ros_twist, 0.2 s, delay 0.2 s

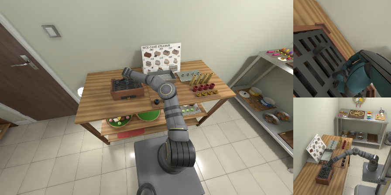R 669 184 115, 3 -2 -100, 99 13 3, 1, tips 15 30 92, 15 50 92, 5 38 53. Base. Camera 15 144 711, 61 -13 -79, -20 -98 0

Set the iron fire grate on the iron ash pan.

twist: {linear: {x: -0.003, y: -0.001, z: -0.087}, angular: {x: 0.00, y: 0.00, z: 0.00}}
gripper: {position: 0.000}
thumb: {thumb_x: 0.000, thumb_y: 0.000, thumb_z: 0.000}
index: {index_x: 0.000, index_y: 0.000, index_z: 0.000}
middle: {middle_x: 0.000, middle_y: 0.000, middle_z: 0.000}
cmd_vel: {linear: {x: 0.000, y: 0.000}, angular: {z: 0.00}}
